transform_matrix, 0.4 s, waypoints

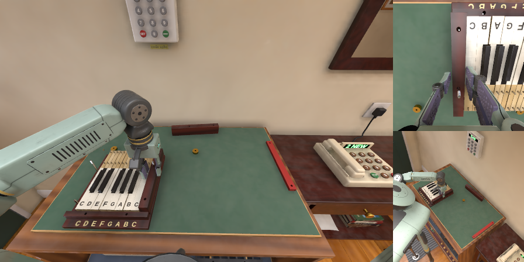R 579 -19 85, 0 0 -100, 42 91 0, 33. Base. Camera 234 -34 516, 71 -31 -64, -40 -92 0
matrix: -0.909 0.416 0.001 0.579 0.416 0.909 0.001 -0.019 -0.001 0.001 -1.000 0.085; gripper: 0.033
base: 0.000 0.000 0.000

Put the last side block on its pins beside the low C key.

matrix: -0.946 0.325 0.002 0.580 0.325 0.946 -0.003 -0.027 -0.003 -0.002 -1.000 0.137; gripper: 0.036
